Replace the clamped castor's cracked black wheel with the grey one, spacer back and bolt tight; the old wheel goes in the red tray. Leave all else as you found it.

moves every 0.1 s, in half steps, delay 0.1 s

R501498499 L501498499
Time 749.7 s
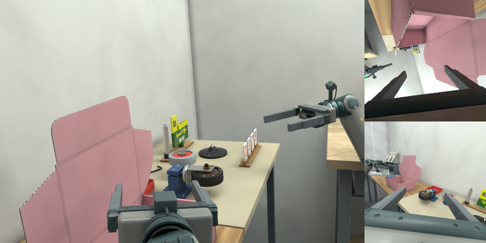C514 R565574515405507471471503596128e658642501 L479568397486507599401490487128e516630286

R503496497 L501496499
R503488497e499492501 L501490499e500492500
R503480497e500482500 L503480497e500482500
R501468499e500470500 L503468497e503470500
R501458499e500460500 L503458497e501460501
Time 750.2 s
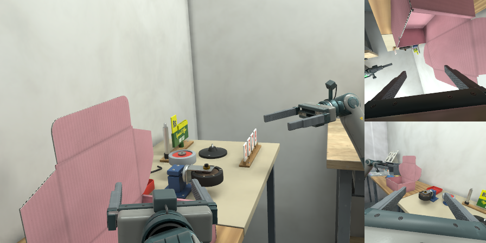C514 R565573515405507471471503596128e658641501 L479567397486507599401490487128e516628286

R500448497e499450501 L500448497e499450501
R501438496e499442507 L500438497e496442501
R501430496e499438510 L500432497e493438501
R503434497e499440507 L503436497e496440501
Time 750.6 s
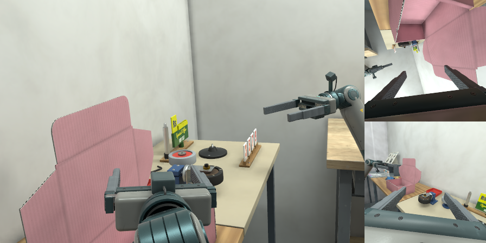C514 R565566515405507471471503596128e658633501 L479559397486507599401490487128e516621286

R501440499e500442503 L503440497e499444501
R501444499e500444500 L503444497e501446501
R501444499e500444500 L501442499e501446501
R503442497e499444501 L501442499e500444500
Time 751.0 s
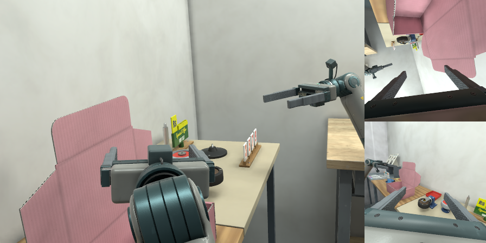C514 R565556515405507471471503596128e658624502 L479549397486507599401490487128e515611286

R503440497e499444501 L501440499e499444501
R503442497e499444501 L503442497e500444500
R501444499e500446500 L503444497e503446500
R501442499e500444500 L503444497e500446500
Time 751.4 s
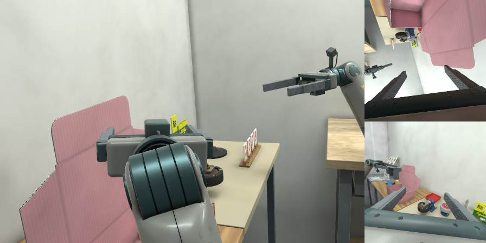C514 R565546515405507471471503596128e658615502 L479540397486507599401490487128e515602286

R500442497e500444500 L501444496e501446501
R501440496e499444501 L501442496e500444500
R501442496e497444500 L501442499e500446500
R503442497e499444501 L501442499e500444500
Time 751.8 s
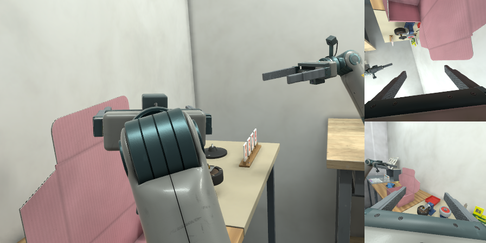C514 R565537515405507471471503596128e658605502 L479531397486507599401490487128e515593286

R503444497e499446499 L501444499e501446501
R503442497e500444500 L503442497e501446501
R503442497e500444500 L503442497e500444500
R503442497e499444501 L503442497e500444500
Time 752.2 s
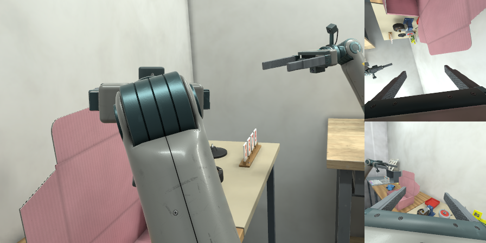C514 R565528515405507471471503596128e658596502 L479522397486507599401490487128e515584286

R501442499e499444501 L501444496e500446500
R501442499e499444501 L501442496e500446500
R501442499e499444501 L501442496e500444500
R503444497e500444500 L503444497e501446501
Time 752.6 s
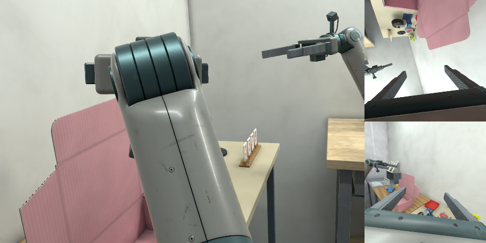C514 R565519515405507471471503596128e658587502 L479513397486507599401490487128e515575286

R501444496e499446499 L503444497e501446501
R501442496e500444500 L503444497e501446501
R501444496e499446499 L501446499e501446501
R503450497e500450494 L501452499e506450500
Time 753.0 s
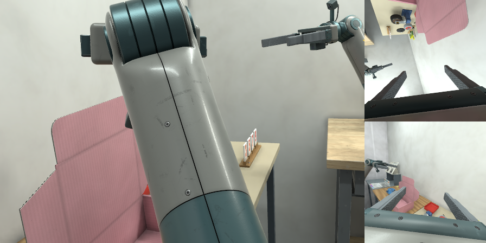C514 R565510515405507471471503596128e658578502 L479504397486507599401490487128e515566286

R503460497e499458490 L501460499e507458499
R503472497e499470493 L503472497e506470500
hold
hold
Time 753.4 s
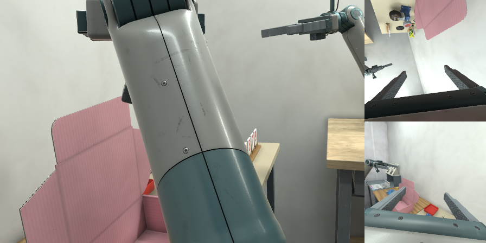C514 R565504515405507471471503596128e658571501 L479497397486507599401490487128e516559286

R501494499
hold
hold
hold
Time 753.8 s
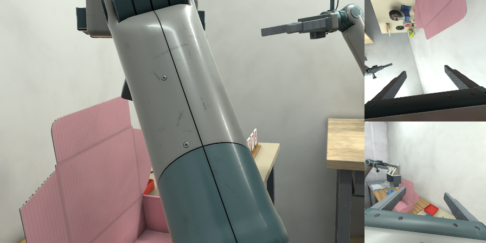C514 R565503515405507471471503596128e658570501 L479497397486507599401490487128e516558286

hold
L501496496 B505498492
B514494477
B523489460
B531485446
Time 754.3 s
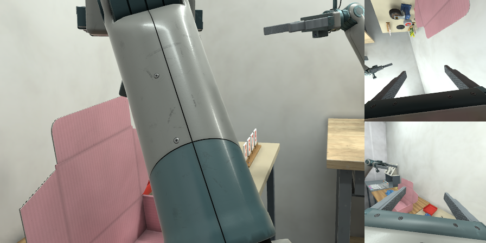C514 R568502517404507474474503596128e660570501 L478496402489507599401490489128e511558291

B537483437
B539482433
B537482436
B532484443
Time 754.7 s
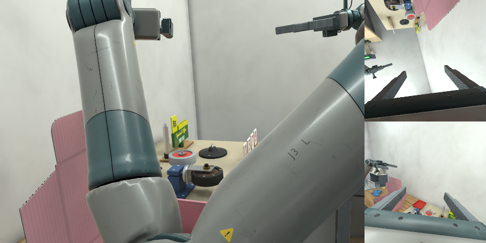C514 R581503537401507491491503600128e670570504 L472497440506507600401491507128e487558323

B525488455
B516492470
B507497487
hold
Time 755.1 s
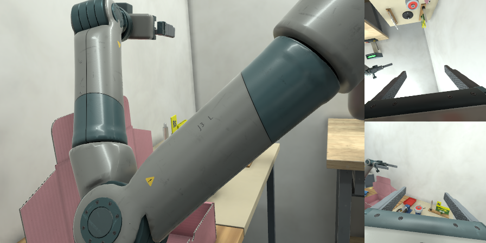C514 R595503551400507504505503600128e678570505 L474497469520507598403490521128e472558350

hold
hold
L500500504
hold
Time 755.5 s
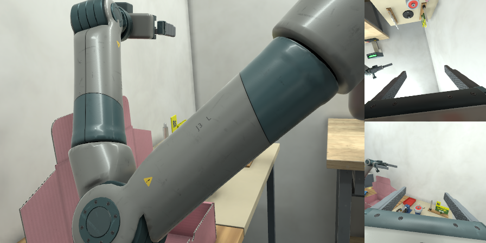C514 R596502549400507505505503600128e678570505 L474496467520507598403490521128e471558351

hold
hold
hold
hold
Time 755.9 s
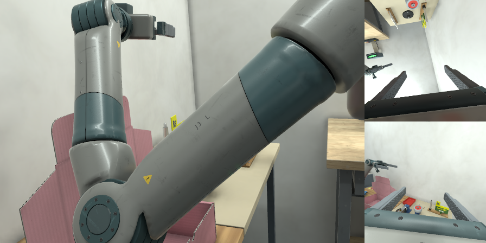C514 R595503550400507505505503600128e678570505 L474497469520507598403490521128e471558351

hold
hold
hold
hold
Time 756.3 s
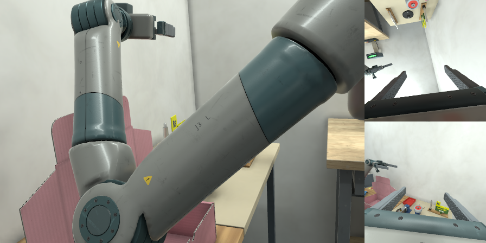C514 R595503550400507505505503600128e678570505 L474496469520507598403490521128e471558351

R502504496 L502504496
R502518496e500518500 L502518496e500520500
R502536496e500538500 L502536496e500538500
R502550496e499552502 L500550496e499552502
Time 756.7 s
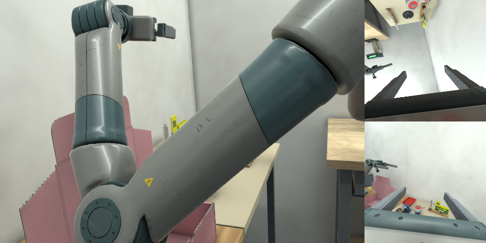C514 R595505550400507505505503600128e678571505 L474498469520507598403490521128e472559351

R499552497e498556504 L499552497e499556502
R499544497e500548504 L499546497e498550504
R500528496e500532504 L502530496e498534504
R502512496 Le499516502
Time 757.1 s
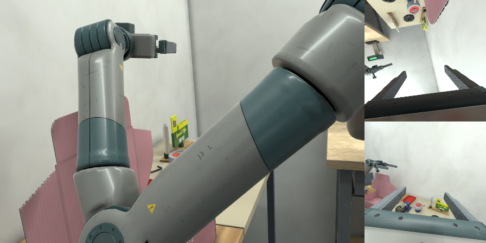C514 R595512550400507505505503600128e678580505 L474506469520507598403490521128e472567351

hold
hold
hold
hold
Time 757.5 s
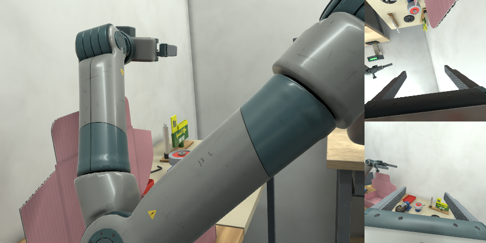C514 R595514550400507505505503600128e678582505 L474508468520507598403490521128e471569351

B500500503
B500500515
B501500533
B501500549
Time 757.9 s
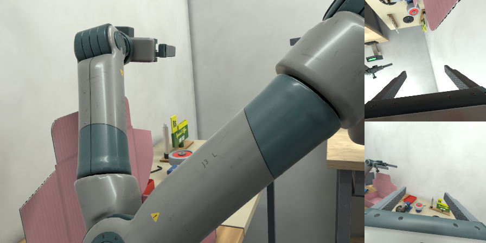C514 R591514550400507502502503600128e676582506 L472508465517507598402490518128e472569349

B501501556
B501501554
B501501543
B500500526
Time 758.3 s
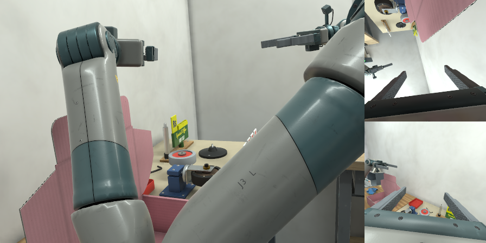C514 R566514545401507486487503599128e658582516 L462508443502507600400490503128e481569329

hold
hold
hold
hold
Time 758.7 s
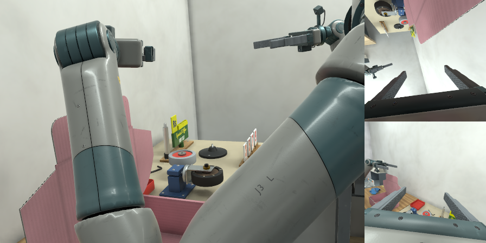C514 R563514545402507484484503599128e653582518 L462508439499507600400490500128e484569324

hold
hold
hold
hold
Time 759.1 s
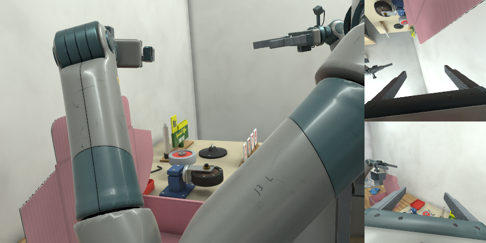C514 R562514544402507484484503599128e653582518 L461508439499507600400490500128e484569324

R494522488501500496500 L515506514492502501460
R481548478503500490500 L527514533482504504460
R466584462505500481500 L545524560470508507460
R457608454504502475500 L559534578461510508460
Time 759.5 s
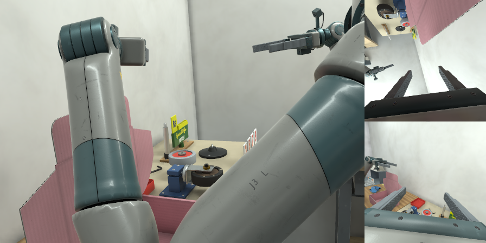C514 R561519543402510484484503599128e653583517 L464509443500513599401489502086e482568325

R452626448505502471500 L568538589456510509460
R451632445505502471500 L571542592454510510473
R450634444506500469500 L570546589453510512500
R451634445506500469500 L568554582451512511500
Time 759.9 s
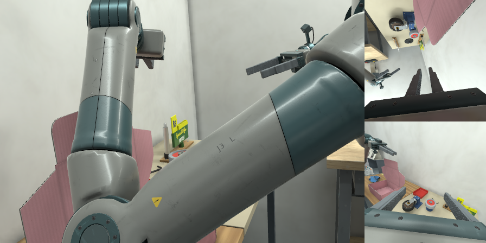C514 R552539535404525485485503599128e655587509 L474516457505536593402486510024e473558338

R452634448507500470500 L563562576451512511500
R451636452506502469500 L559570571451512511500
R450636454506502469500 L556576565451510511500
R450634454506502469500 L554582564451510511500e497454613
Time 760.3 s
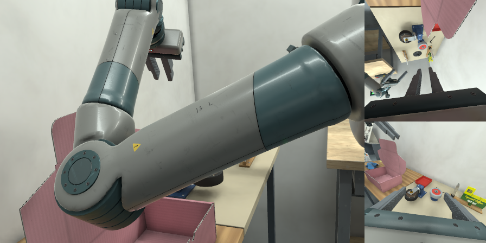C514 R544561527410541487486502599128e655591501 L484526471508560580404484521024e466546355

R450634450506502469500e468530463 L552586560451510511500e505460615
R453630444507502470500e462534461 L550590556451512511500
R453628436506500469500e456534459 L548594552451512511500
R457620432506500469500e455532460 L545598550454512510500
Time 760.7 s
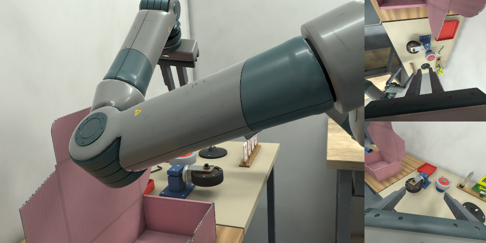C514 R535583519418556489488501599128e651596495 L492541481508579560406486531024e466539374

R463602439504500475500e458526466 L544600548454510510500
R472578454505500481500 L544602548454510510500
R485546471 L545600547453512512500e535454605
R494522485502500494500 L543600546453512512500e541448607
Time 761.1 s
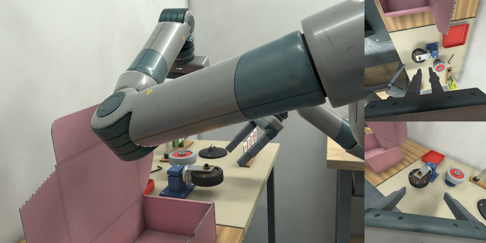C514 R529600511426567491488500599128e645600488 L499558490507593537409491540024e471535391

L542598544453512512500e549440610
L540596543454510510500e561448612
L532580537463508509500e562460600
L525560527471510508500e552462577
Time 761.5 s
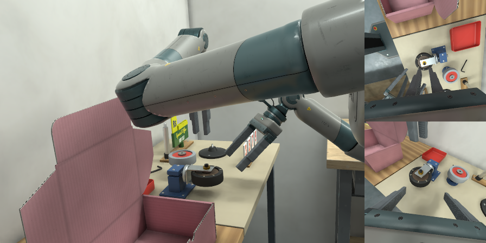C514 R529601510427568491488500599128e644601487 L506574498502599510412497548024e479526409

L515534514484530505500e530464546
L506514505493554502500e513470523
L503502500499572502500e502478507
L502498497500576500500
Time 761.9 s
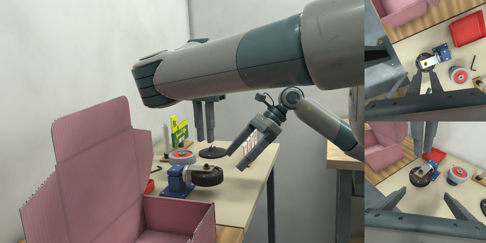C514 R529601510427568491488500599128e644601487 L508580501500600500423500564024e485520419

L503498500502558501500
hold
hold
L501498496
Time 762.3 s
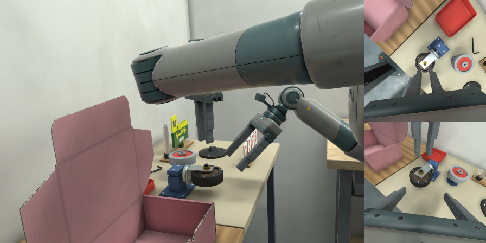C514 R528601510427568491488500599128e644601487 L508580501500600500446500584024e485518419

hold
L501498496
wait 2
R502496497 L504496495
hold
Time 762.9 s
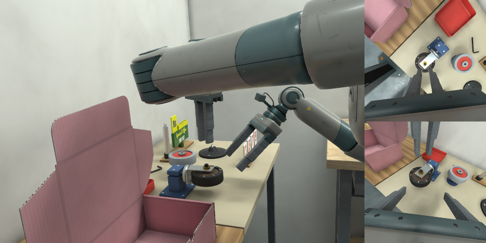C514 R528601510427568491488500599128e644601487 L508580501500600500446500584024e485518419

L502496494
hold
R501498496
hold
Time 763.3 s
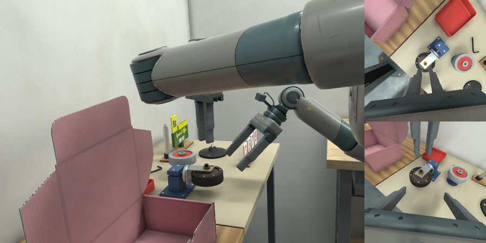C514 R529601509427568491488500599128e644601487 L509580500500600500446500584024e485518419

hold
L500506497500508500500
L500518497500518500500
L498532496500528500500
L498542496500538500500
